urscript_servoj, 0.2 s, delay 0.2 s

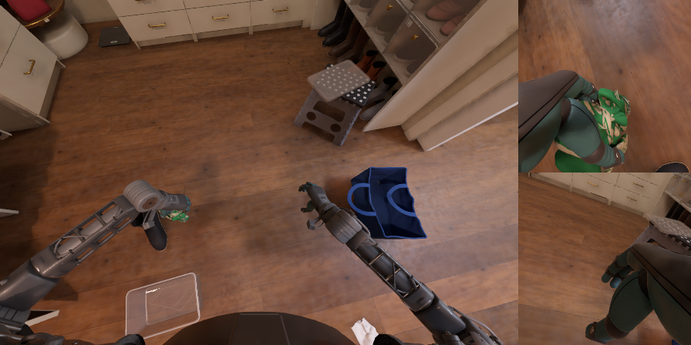R joints -20 45 -23 132 6 -53 56, 371 -179 454, 7 25 -96, 100 -2 7, 64, tips 15 7 124, 21 86 125, 4 87 125, -13 87 122. L joints -4 66 -26 121 55 -74 -28, 321 345 433, -20 48 -86, -34 78 52, 67, tips 16 -9 125, 21 -96 126, 4 -85 126, -12 -90 122. Torso joints 11. Base. Head 0 69. Camera 217 -1 1150, 36 0 -93, 0 -100 0
servoj([-0.3462, 0.7913, -0.4091, 2.3076, 0.1051, -0.9296, 0.9807]) # right
rq_move(84) # right
set_thumb([0.015, 0.007, 0.124]) # right
set_index([0.021, 0.086, 0.125]) # right
set_middle([0.004, 0.087, 0.125]) # right
set_ring([-0.013, 0.087, 0.122]) # right
servoj([-0.0770, 1.1442, -0.4469, 2.1105, 0.9686, -1.2949, -0.4915]) # left
rq_move(77) # left
set_thumb([0.016, -0.009, 0.125]) # left
set_index([0.021, -0.096, 0.126]) # left
set_middle([0.004, -0.085, 0.126]) # left
set_ring([-0.012, -0.090, 0.122]) # left
set_torso([0.011])
set_base([0.000, 0.000, 0.0000])
set_head([-0.0004, 1.1982])

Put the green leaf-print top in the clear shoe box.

servoj([-0.3512, 0.7948, -0.4060, 2.3097, 0.1061, -0.9265, 0.9823]) # right
set_thumb([0.015, 0.008, 0.125]) # right
set_middle([0.004, 0.086, 0.125]) # right
set_ring([-0.012, 0.086, 0.122]) # right
servoj([-0.0764, 1.1425, -0.4495, 2.1128, 0.9645, -1.2984, -0.4884]) # left
rq_move(116) # left
set_thumb([0.018, -0.034, 0.122]) # left
set_index([0.020, -0.081, 0.128]) # left
set_middle([0.004, -0.083, 0.126]) # left
set_base([0.039, 0.008, 0.2561])
